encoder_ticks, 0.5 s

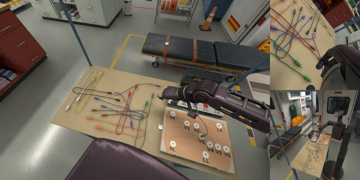R joints 75 36 -94 116 73 -47 -17, 405 24 1010, 19 -1 -98, -9 100 -3, 21, tips 13 16 90, 14 62 92, 5 37 62, -8 34 55, -18 33 50. Torso joints 787. Base. Head 31 57. Camera 111 33 1495, 47 28 -84, 51 -86 0
2904,2454,973,3367,2876,1510,1853,21,13,16,90,14,62,92,5,37,62,-8,34,55,-18,33,50,787,0,0,2048,2396,2698

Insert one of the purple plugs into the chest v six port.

2795,2149,950,3060,3218,1363,1618,21,13,16,90,14,62,92,5,37,62,-9,34,55,-17,33,50,787,0,0,2048,2395,2697
